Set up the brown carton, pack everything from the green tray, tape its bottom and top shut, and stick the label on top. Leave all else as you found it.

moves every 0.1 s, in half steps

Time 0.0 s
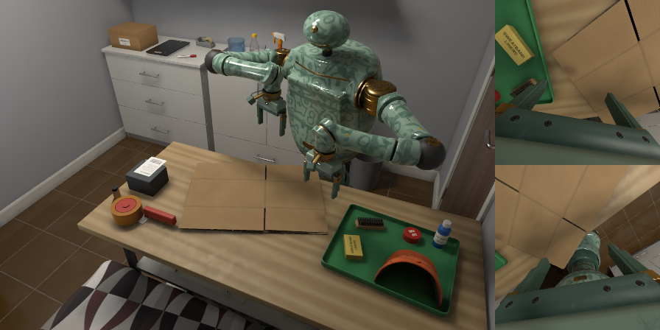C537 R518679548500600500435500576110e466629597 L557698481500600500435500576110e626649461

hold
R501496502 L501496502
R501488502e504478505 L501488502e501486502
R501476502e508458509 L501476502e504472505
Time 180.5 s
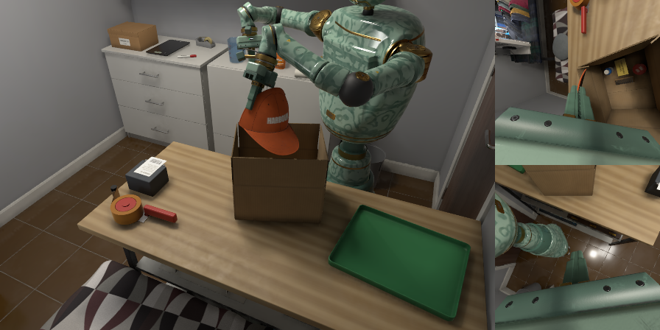C537 R500646618509591459403500478000e530614701 L500629493467584457552554566002e573605475

B513459572
B514457576
B516455579
B516454581
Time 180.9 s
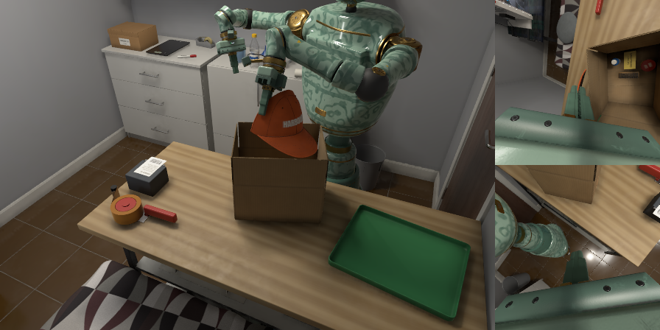C537 R483646605518591462410500457000e493614693 L510629484478584451536554576002e585605483

B516452584
B516452584
B517452584
B517453583
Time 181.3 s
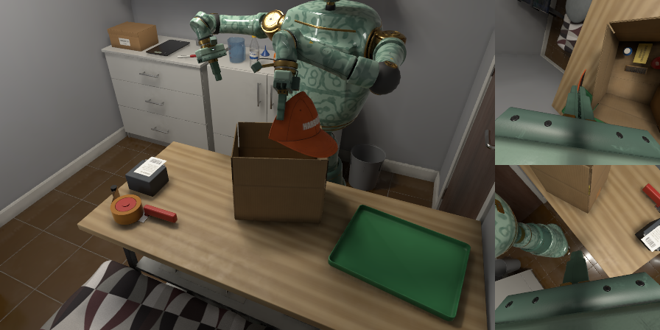C537 R467646587527591468424500435000e454614675 L524629476491584447516554583002e596605494

B516454583
B516454582
B515456578
B514457575
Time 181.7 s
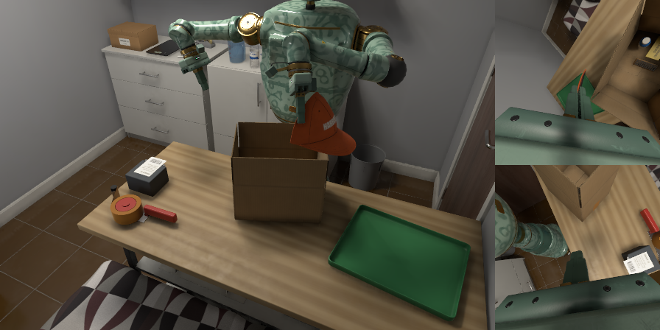C537 R456646566534591475442500419000e423614648 L538629472504584446495554584002e605605507

B513459571
B513462566
B512465562
B510468556
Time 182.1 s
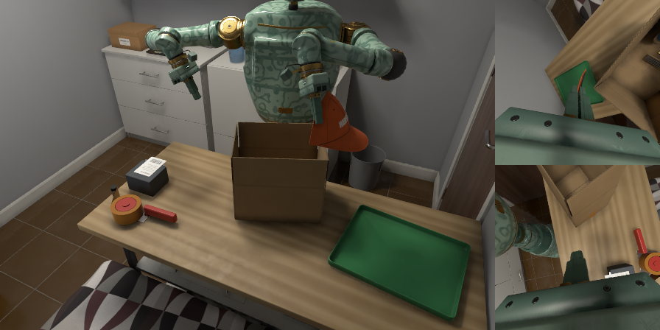C537 R451646546539591483459500409000e402614620 L551629471515584448478554582002e609605519

B508472549
B507476542
B506480536
B505484528
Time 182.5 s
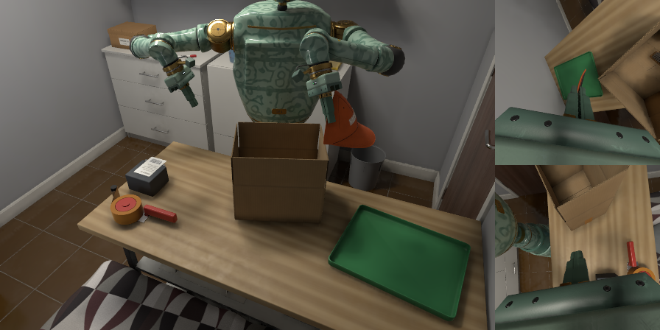C537 R450646534541591488472500404000e392614601 L559629473521584451468554578002e610605527

B504488520
B502492513
hold
hold
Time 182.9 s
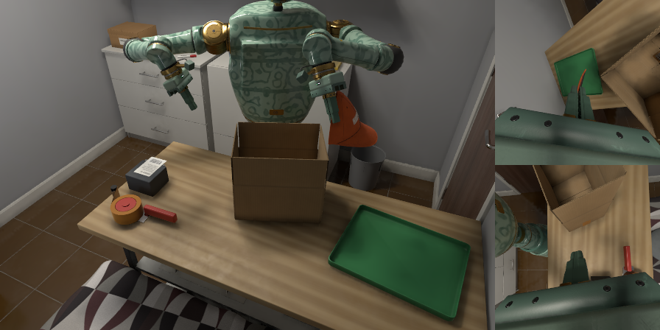C537 R450646529541591490476500403000e389614594 L561629473524584452464554577002e610605530

hold
hold
hold
hold
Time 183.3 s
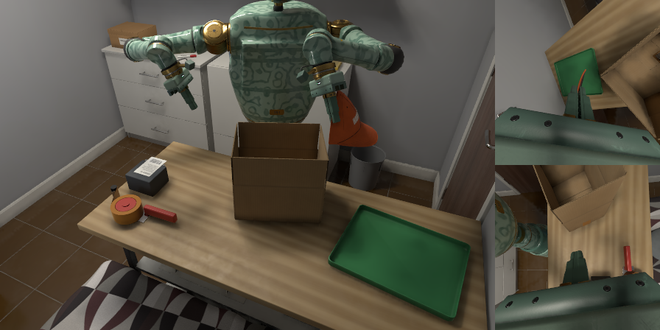C537 R451646530541591490475500403000e389614594 L561629473523584452465554577002e610605530

hold
L501498502
hold
hold
Le504490502
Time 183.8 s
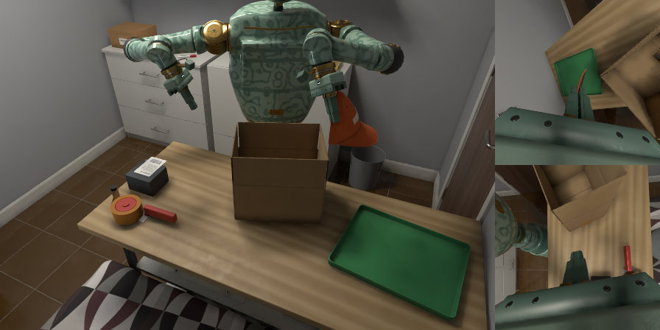C537 R451646530541591490475500403000e389614594 L561629473523584452465554577002e610605530

Le507464505
L501500502e509450508
Le509442511
Le506442513
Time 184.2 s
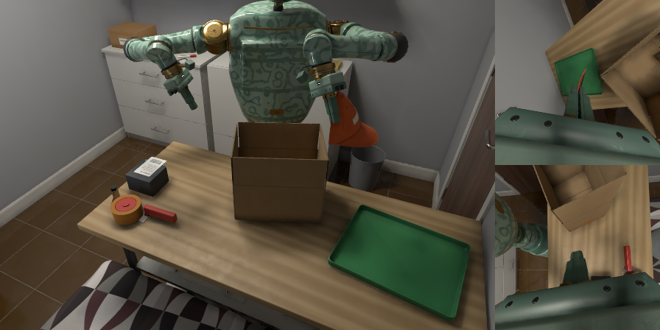C537 R451646530541591490475500403000e389614594 L561629473524584451465554576002e612596531

L503498500e503446513
Le500462510
hold
hold
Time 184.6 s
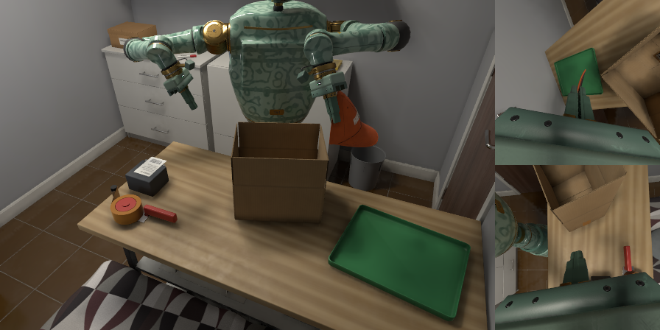C537 R451646530541591490475500403000e389614594 L562629473523584452465554577002e612588533

hold
L482500507500502497500
L461502512
L427504519499506496500
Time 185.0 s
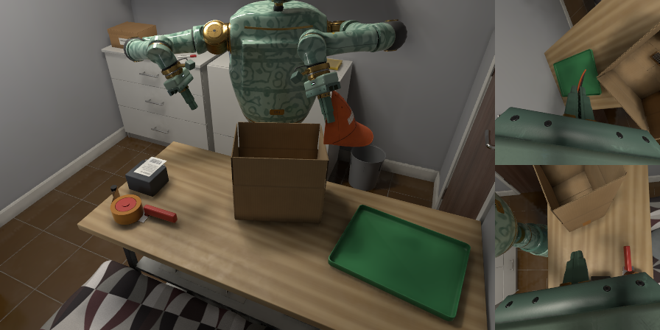C537 R451646530541591490475500403000e389614594 L556630474524584451466554577002e609587532

L402506526501508494500
L389508529499510493500
L386508529499510493500
L391508528501510494500
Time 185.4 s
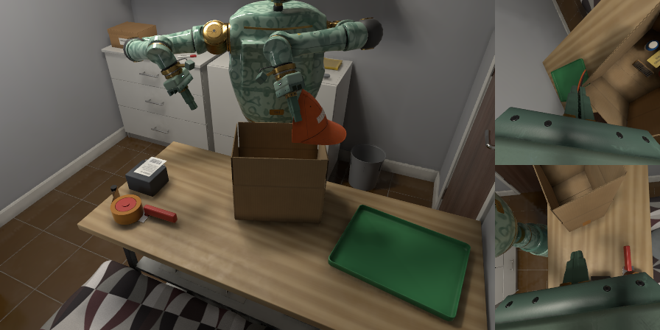C537 R451646530541591490475500403000e389614594 L532632480525583450475556579002e590585530

L401508528499510496500
L427506521499508496500
L453504513
L479500507500502500500
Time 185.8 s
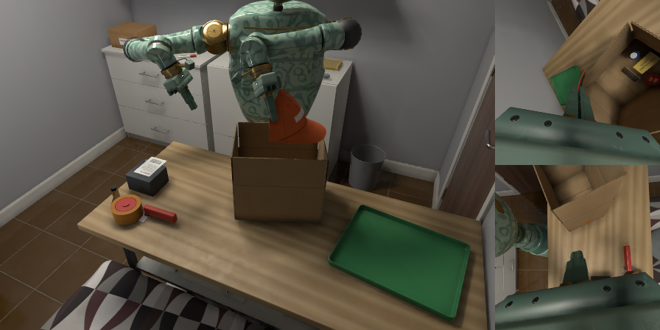C537 R450646530541591490475500403000e390614594 L518633484525582448479556580002e575585531

hold
hold
hold
L498518501
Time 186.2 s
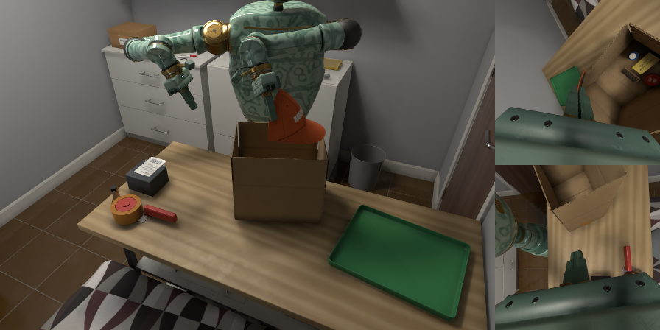C537 R451646530541591490475500403000e389614594 L517633484524582448479556580002e574585531

L497542500500500497500
L496572501499500496500
L497594503499500496500
L500602503499502496500
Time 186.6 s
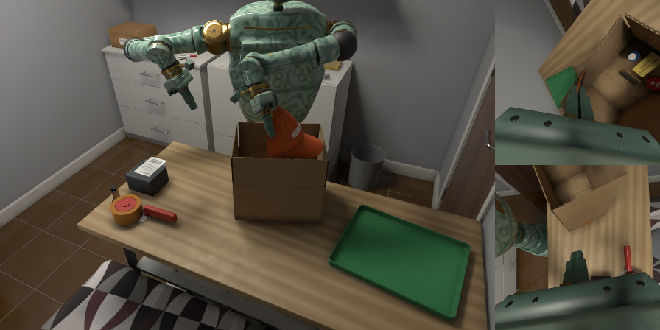C537 R450646530541591490475500403000e389614594 L517650484527581448481557580002e572593529

L501598502e495568491
L501596502
L504594502
L504592502
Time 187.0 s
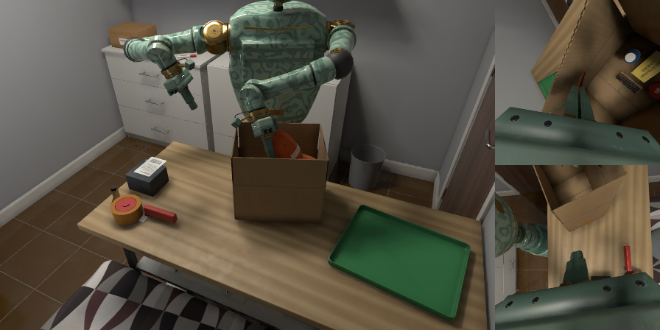C537 R451646530541591490475500403000e389614594 L517671484527581448482558580002e571607528

L504592502
L504592502
L503592500
L501590502
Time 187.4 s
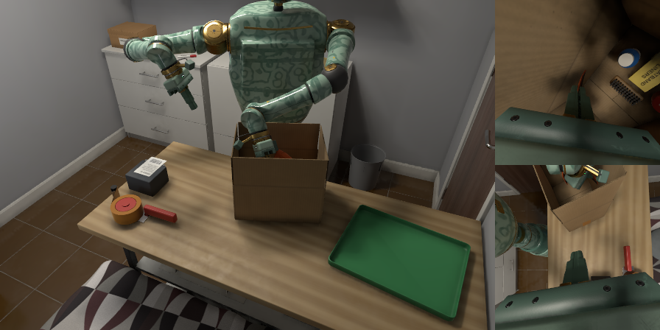C537 R451646530541591490475500403000e389614594 L518692484527581448482558580002e569620529

L501582502
L501568502499500498500
L498554501499500496500
L496542501501500494500
